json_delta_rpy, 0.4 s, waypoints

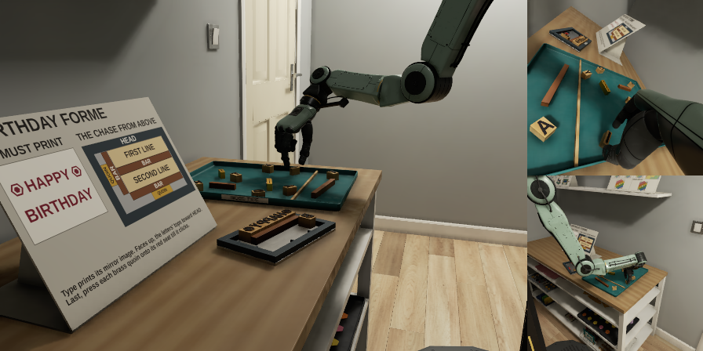R 580 -26 47, 2 4 -100, 37 93 4, 22, tips 20 27 149, 20 85 150, 8 52 89, -13 48 79. Base. Camera -53 1205 349, 50 -83 -24, -86 -51 0

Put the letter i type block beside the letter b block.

{"arm": {"position": {"x": -2.2, "y": 1.1, "z": -15.4}, "rotation": {"roll": 0.0, "pitch": -0.1, "yaw": -0.5}, "thumb": {"thumb_x": 0.2, "thumb_y": -0.1, "thumb_z": 0.0}, "index": {"index_x": 0.0, "index_y": -0.9, "index_z": 0.0}, "middle": {"middle_x": 0.0, "middle_y": 0.0, "middle_z": 0.1}, "ring": {"ring_x": 0.0, "ring_y": -0.1, "ring_z": 0.0}}}
